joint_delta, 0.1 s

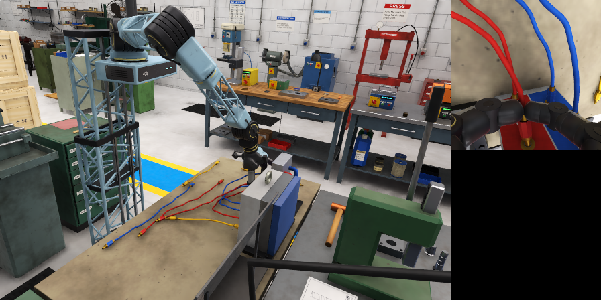R joints 43 82 42 103 -105 20 -6, 711 -7 99, 25 27 -93, 20 92 32, 0, tips 0 -15 158, 30 102 173, 0 7 161, -30 102 173. Torso joints 878. Base. Camera 925 -1160 746, -29 87 -40, 94 34 5

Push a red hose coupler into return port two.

R498497500499508499496500t500504497i500497501m500493496r500495502 B500500500
